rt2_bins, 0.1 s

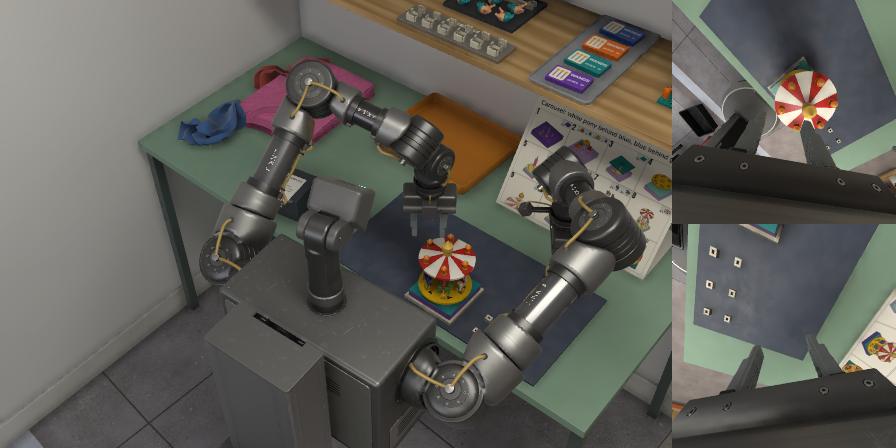R 594 -199 158, 0 0 -100, 87 50 0, 60. L 449 45 231, 0 0 -100, 55 -84 0, 49. Base. Camera -653 -635 1566, 53 46 -71, 61 -79 -5

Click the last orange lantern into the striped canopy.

0 128 128 128 128 128 128 116 132 143 127 128 128 128 116 128 128 128
